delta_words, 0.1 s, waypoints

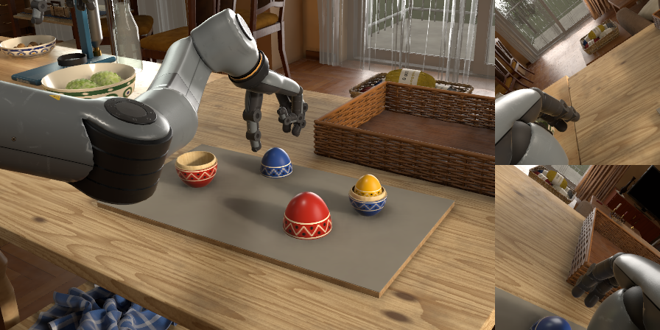R 24 409 1037, 3 100 3, 72 -4 69, 69, tips 17 4 124, 27 89 125, 6 89 125, -13 40 67. L -321 192 1106, 0 100 0, -45 0 -89, 96, tips 17 13 122, 29 -106 123, 6 -107 125, -18 -107 121. Base. Camera 490, -2 41 91, 100 5 0

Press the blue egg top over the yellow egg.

R down 20 close 6t500504500i500498500m500498499r500500499 L near 1 B501500500
